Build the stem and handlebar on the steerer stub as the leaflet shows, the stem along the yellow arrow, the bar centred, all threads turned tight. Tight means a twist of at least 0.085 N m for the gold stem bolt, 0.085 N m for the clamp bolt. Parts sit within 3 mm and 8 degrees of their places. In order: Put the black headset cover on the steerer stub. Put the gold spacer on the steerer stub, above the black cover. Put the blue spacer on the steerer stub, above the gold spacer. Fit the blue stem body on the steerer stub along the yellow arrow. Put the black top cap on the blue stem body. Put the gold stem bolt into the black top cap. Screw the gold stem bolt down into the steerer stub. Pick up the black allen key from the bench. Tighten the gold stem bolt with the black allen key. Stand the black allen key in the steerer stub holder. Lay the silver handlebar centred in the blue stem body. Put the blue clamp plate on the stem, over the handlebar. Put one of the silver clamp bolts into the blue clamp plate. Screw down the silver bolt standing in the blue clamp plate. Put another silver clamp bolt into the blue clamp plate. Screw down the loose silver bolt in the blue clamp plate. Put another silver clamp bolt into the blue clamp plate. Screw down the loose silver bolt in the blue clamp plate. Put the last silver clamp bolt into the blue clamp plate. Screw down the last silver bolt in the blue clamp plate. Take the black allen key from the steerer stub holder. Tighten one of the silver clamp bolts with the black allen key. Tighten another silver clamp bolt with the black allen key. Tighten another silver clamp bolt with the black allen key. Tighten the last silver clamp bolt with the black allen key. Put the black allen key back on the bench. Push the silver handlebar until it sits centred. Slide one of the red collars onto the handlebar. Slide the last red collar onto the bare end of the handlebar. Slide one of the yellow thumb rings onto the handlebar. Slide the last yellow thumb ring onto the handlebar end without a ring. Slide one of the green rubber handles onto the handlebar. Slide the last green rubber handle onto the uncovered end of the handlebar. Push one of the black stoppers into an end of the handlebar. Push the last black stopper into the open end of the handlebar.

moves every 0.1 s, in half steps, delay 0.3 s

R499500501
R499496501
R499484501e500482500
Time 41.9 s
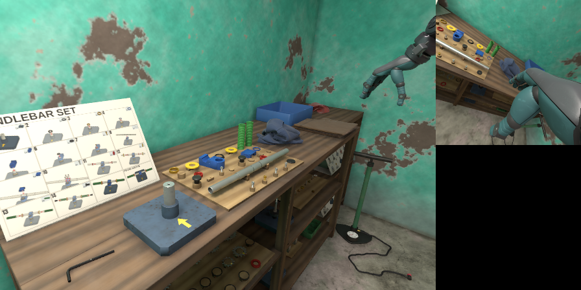C521 R630535454499600499445500584093t515490622i521603619m504605623r487605619l472601598e641494411

R499468501e500466500
R499454501e500454500
R499448501e500448500
R497442503e500444503
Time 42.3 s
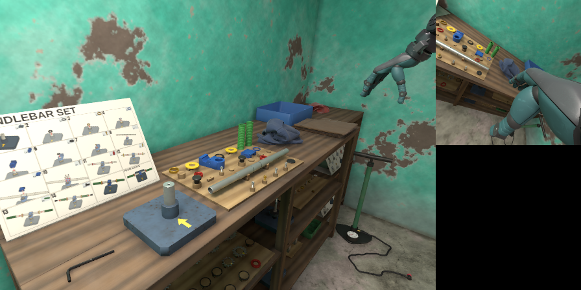C521 R630531454499600499445500584093t515490622i521603619m504605623r487605619l472601598e641490411

R497450503e500450503
R499456501e500456500
R499460501e500460500
R499466501e500464500
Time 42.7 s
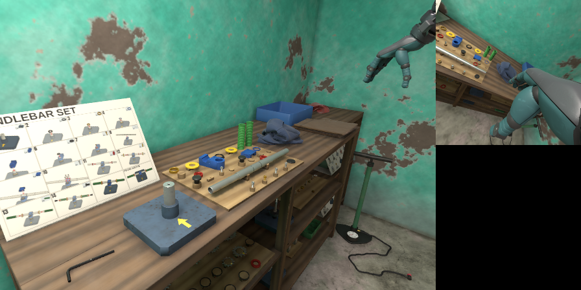C521 R630519454499600500445500584093t515490622i521603619m504605623r487605619l472601598e641478411

R499478501e500476500
hold
hold
hold
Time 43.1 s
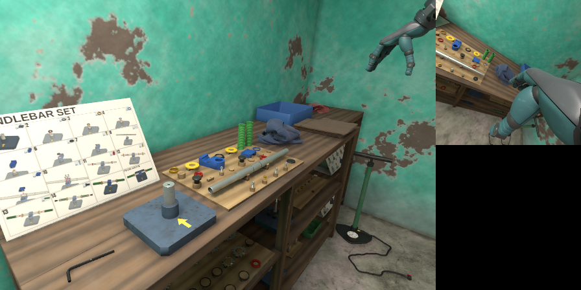C521 R630512454499600499445500584093t515490622i521603619m504605623r487605619l472601598e641472411

hold
hold
Rt502501500i500501499
Rt525514502i501506497m500506499r500502499
Rt552544494i503522488m500516495r499511495l498503498
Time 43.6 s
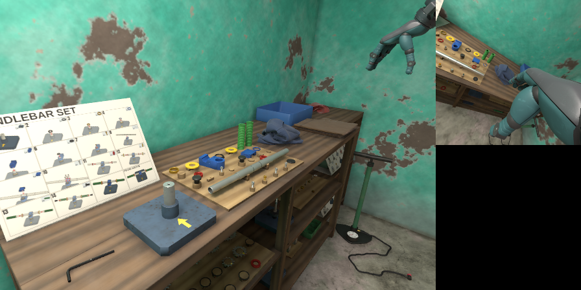C521 R630512454499600499445500584093t515490622i521603619m504605623r487605619l472601598e641471411

Rt557573476i504529481m500535483r497521488l495508495
Rt530588457i504526479m500532482r496528480l491514489
Rt493575458i503514487m501522485r496525479l491513487
Rm501510491l494509490
Rt484517491i501500500m500506494
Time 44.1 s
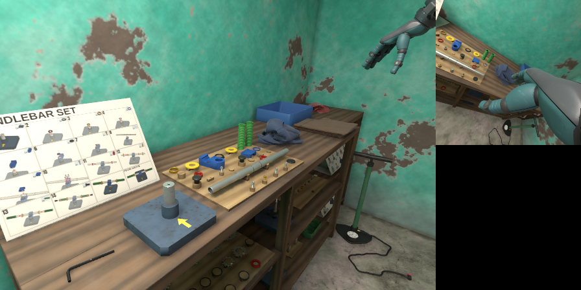C521 R630512454499600499445500584080t565527618i524623609m504622618r486616615l470605597e641471411

Ri499491507m500498501r500500499
Rt501498501i498473514m500480512r501488510l500498502
Rt503496503i497460512m500466516r502469517l503483511
Rt504495503i498463506m500461511r503460516l505468513
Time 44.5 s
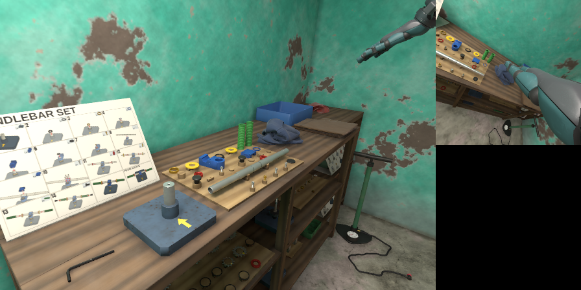C521 R630512454499600499445500584025t560601576i527636597m504646601r483641594l461618584e641471411

Rm500466503r502464508l505463508
Ri500490499m500478500r502474500
hold
hold
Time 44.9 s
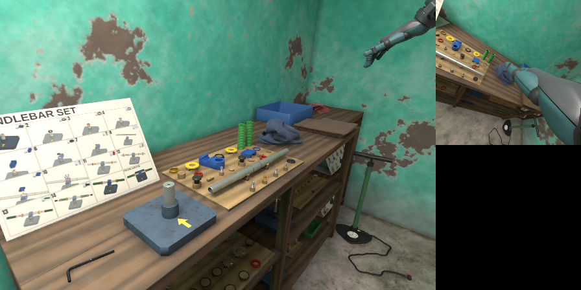C521 R630512454499600499445500584000t563597579i524594611m504609617r485606612l465596597e641471411

R476514509494508500500i499491499m500490499r501489498l502491499
R451528515490518498500i499495500m500495500r500495500l501496500
R430540522489526497500i499495499m500494499r500495499l501496500
R417548523487532498500t498501500i500494499m500494499r500494499l501496499
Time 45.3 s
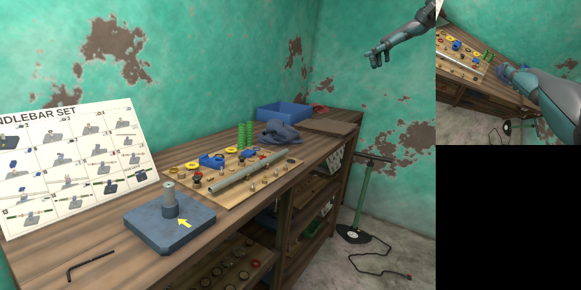C521 R629512454499600499446500584000t564596580i524589610m504593616r487587611l467577596e639471412

R410552524489532497500t496502500i500493499m500493498
R410554524493532496500t495503499i500493498m500492498r501493498l501495499
R410552524496532496500t494503499i499493498m500492498r501493498l500495499
R410552524497530494500t495502499i499494498m500493498r500494498l500496499
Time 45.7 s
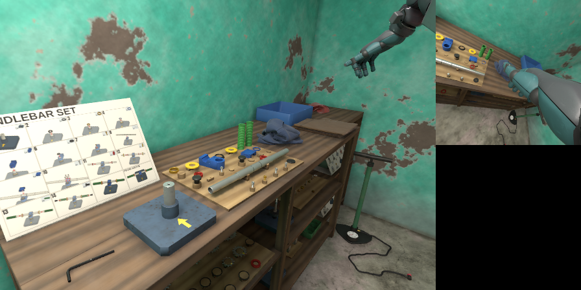C521 R614522458500599489465510593000t563596580i523580609m505583615r487578609l468570595e621478416

R410552524500528494500t505498501i500499500m500499499r500498500
R410554524503528494500t507497501
R410554524506526495500
R410552521507524496500
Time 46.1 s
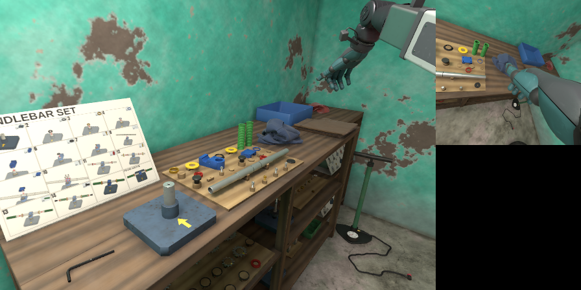C521 R594534463501599485488515598000t557599579i522572607m505574613r487570607l469565594e599487420

R410552521510522496500
R410554521513520496500
R410554521514516498500
R412552520516514499500
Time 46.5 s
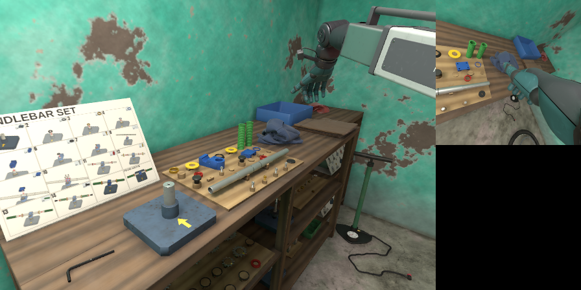C521 R577544468502599487507512599000t564596580i523573607m505576613r488571608l469564594e583494422

R412552520517514501500
R412554520517512501500
R412554520518508502500
R412554520521506505500
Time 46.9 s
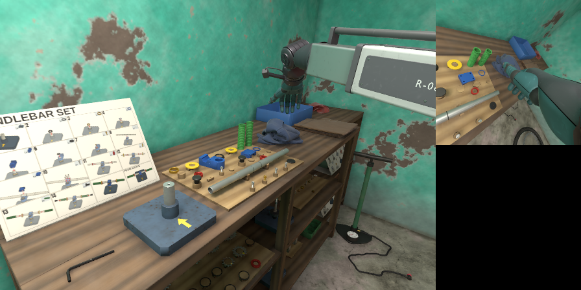C521 R557556472504600497520502598000t564596580i523573607m505576613r488571608l469564594e562506423

R413554521521504505500
R413554521521502508500
R413554518521498511500
R414554520521496511500
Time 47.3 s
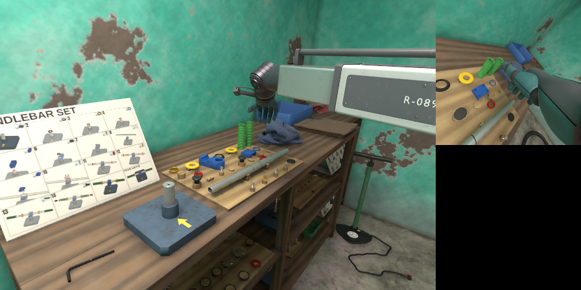C521 R535569478503599513528487595000t564596580i523573607m505576613r488571608l469564594e540523422

R414554520519494512500
R414554520518492513500
R417556520516490515500
R423554520515488516500
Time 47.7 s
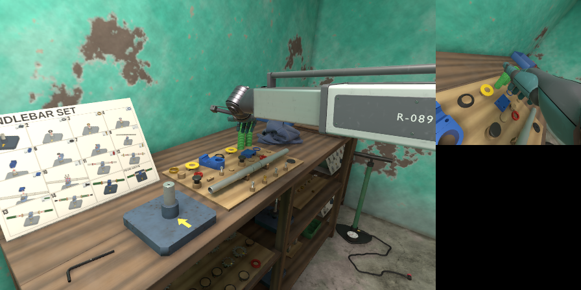C521 R516582483496596528529474592000t564596580i523573607m505576613r488571608l469564594e526538422

R449552515509490513500
R474548508504494507500
R491528503
hold
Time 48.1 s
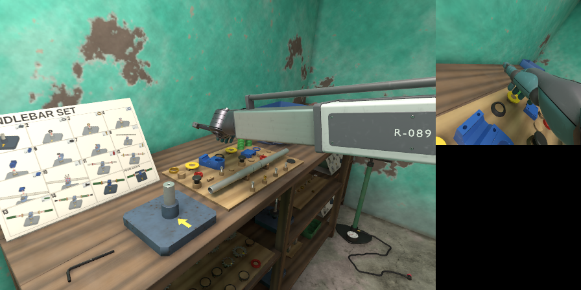C521 R498594487484591538525466591000t564596580i523573607m505576613r488571608l469564594e517553423

hold
hold
hold
hold
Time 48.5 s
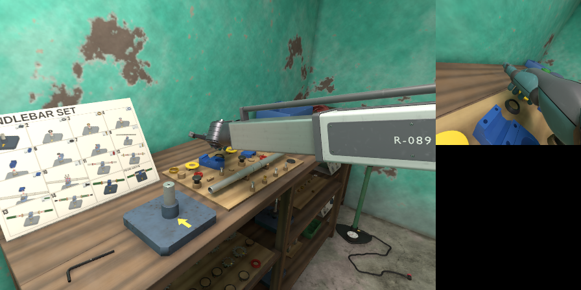C521 R496599487482590539524466591000t564596580i523573607m505576613r488571608l469564594e516556423

R503498503
hold
hold
R500500503
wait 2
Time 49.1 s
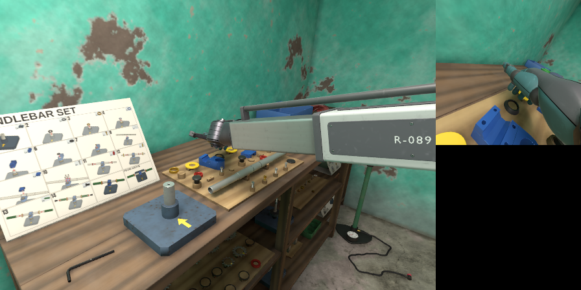C521 R496598488482590539524466591000t564596580i523573607m505576613r488571608l469564594e517556424

R504516499
R507532496
R506536495501500501500
R504532496
